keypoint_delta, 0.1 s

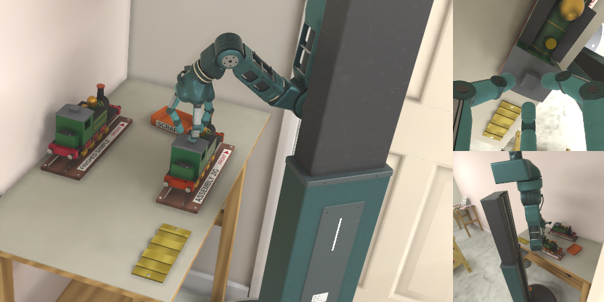R 15 840 1442, 0 100 0, 96 -1 -29, 36, tips 0 -26 153, 23 13 152, -23 13 152. Base. Camera 1013, 7 52 85, 99 -12 0

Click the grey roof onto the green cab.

R491468480500499499493501507t500500500i499500500m500500500 B500500500
